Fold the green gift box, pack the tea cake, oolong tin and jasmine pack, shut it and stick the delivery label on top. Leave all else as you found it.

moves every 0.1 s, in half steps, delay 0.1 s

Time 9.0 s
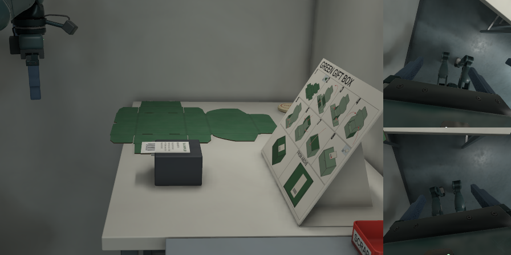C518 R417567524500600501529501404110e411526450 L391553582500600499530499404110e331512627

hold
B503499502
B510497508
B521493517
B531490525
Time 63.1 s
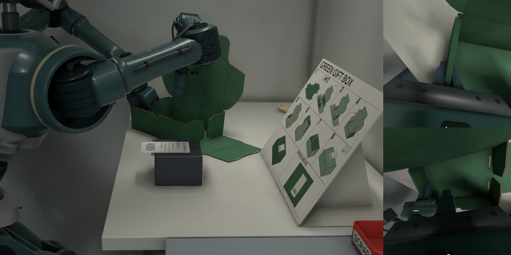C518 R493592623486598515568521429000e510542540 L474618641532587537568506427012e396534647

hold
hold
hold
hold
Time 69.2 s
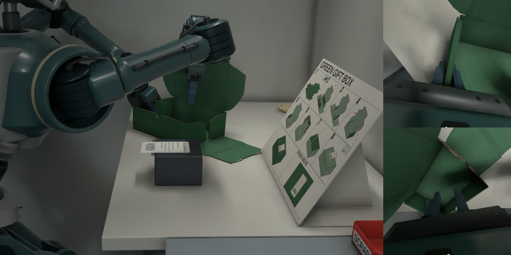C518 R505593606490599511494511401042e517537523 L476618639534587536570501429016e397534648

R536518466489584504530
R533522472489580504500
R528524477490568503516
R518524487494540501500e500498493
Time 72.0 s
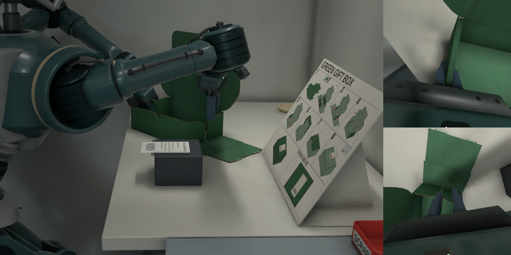C518 R521599584498599511485511402021e522539502 L473618639534587535570501429009e393534649

R552512434492420493491 L480512509
R551512432492420493500 L486512508
R548512436491422496493
R543522450491432496500
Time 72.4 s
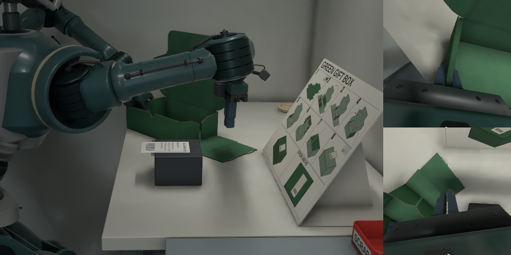C518 R532601569499600504543504410001e522543492 L470618640535587534570501428009e391534650

R534534467494448497500
R521552493496472498500
R511562512499490498500
R502542512
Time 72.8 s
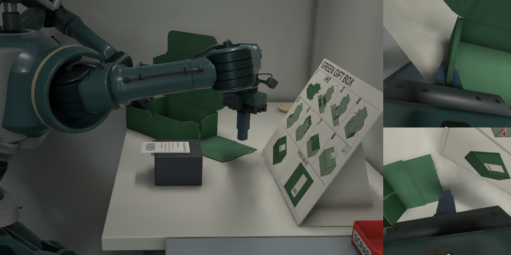C518 R539610564500600500569500427000e523548492 L470618640535587535570501428009e391534650

R500516504
hold
hold
hold
R504514507500498500500e500498509
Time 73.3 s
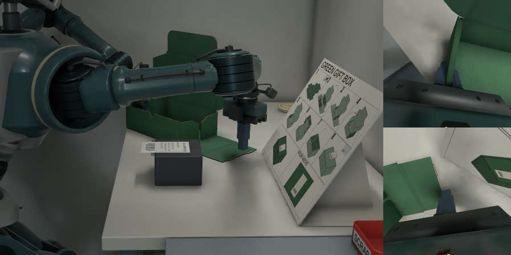C518 R539614565500600500569500427000e523548492 L470618640535587534570501428009e391534650

R506530510
R507538512498498501500
R505536513500496500500
R497520515
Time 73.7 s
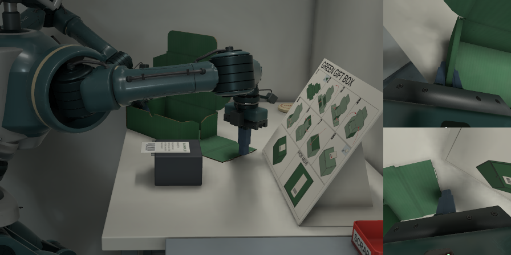C518 R540620567500600500570500429000e524550496 L470618640535587534570501428009e391534650

R490504515
R489496513501500502500
R492488507503500505500
R493478508508500509500
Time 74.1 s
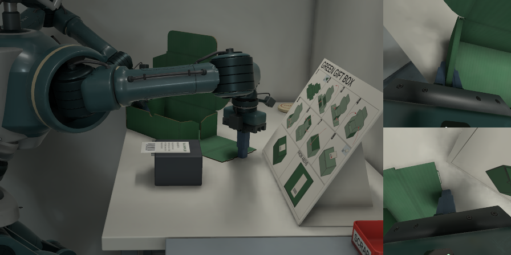C518 R539620569500600500570500429000e524550496 L470618641535587534570501428009e390534650

R492470509511500512500
R486462515516500516500
R478460522521498520500
R474470527526498525500
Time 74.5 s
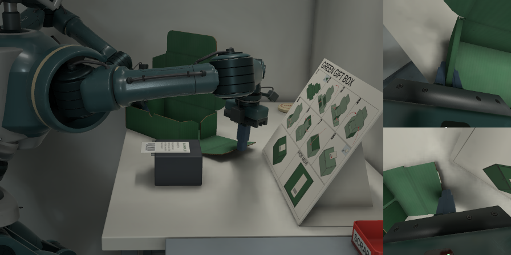C518 R538613570491599509570513429000e524550493 L470618641535587534570501428009e390534650

R474482527527500526510
R474496527528500528508
R473504525528498528517
R482506517528498528500
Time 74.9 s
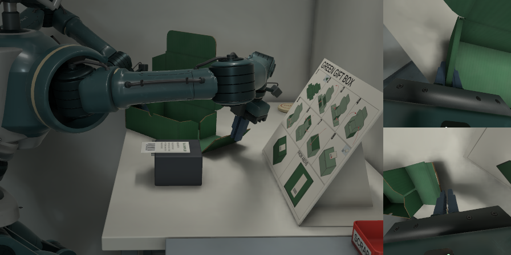C518 R533610575473592528565539435006e524555488 L469618641535587535570501428009e390534650

R486510515527500526522
R485514518529504523500e497526479
R480512525531506519520e496524477
R476510530531508517500
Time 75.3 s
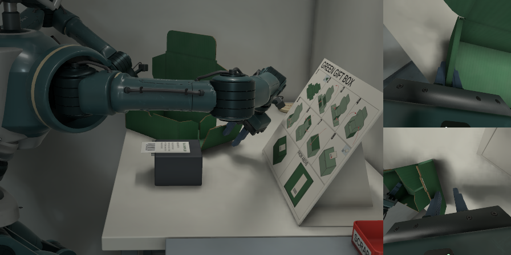C518 R530611578458578546555562445036e523560484 L469618641535587534570501428009e390534650

R474506531531510517516
R471500535531512517500
R469494538530514515505
R468488541525514511500
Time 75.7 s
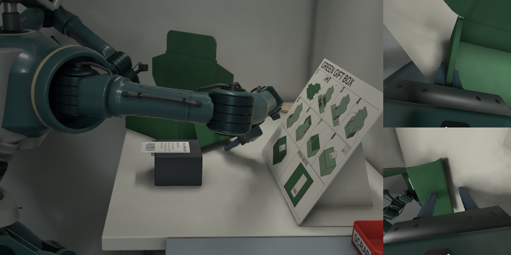C518 R524612585454560566542580457058e522567479 L469618641534587535570501428009e390534650

R468484541520514507500
R469476538511514499500
R473470534502516487505
R475472533494516478500
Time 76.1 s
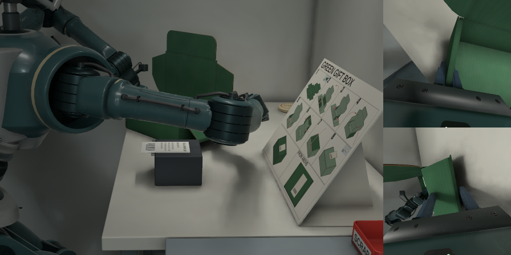C518 R518607593461550577537585463063e522566479 L469618641535587535570501428009e390534650

R475480533487514473500e507454524
R473486534485514469500e507444537
R473492534485512469500
R475498533485510469500
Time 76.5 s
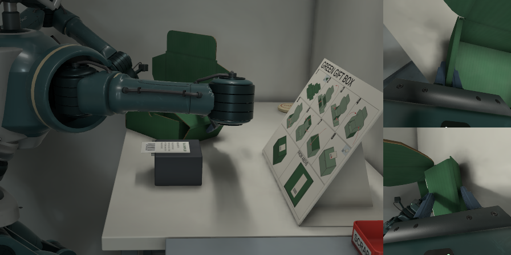C518 R512603600481563575549573451064e523554485 L469618641535587535570501428009e390534650

R478504531485510469500
R486508524482508469500
R491510517480506470497
R494514513480504470500
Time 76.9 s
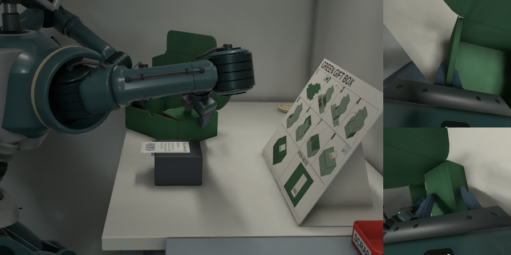C518 R508603605502574567560553440065e523545498 L469618641534587535570501429009e390534650

R495516512483502470500e492472558
R497522511482502473494
R500526507482502473485
R500530504483500475500
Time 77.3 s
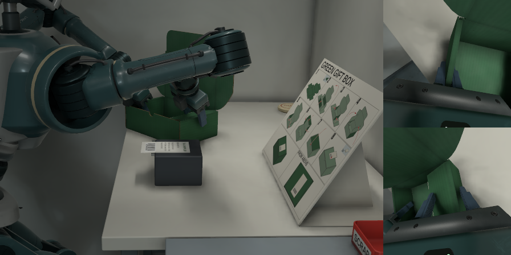C518 R508605605523580555567528431056e521539509 L469618641534587535570501429009e390534650

R500534504485498478490
R503534501484498484490
R504532500484498488490
R507524496485498490490
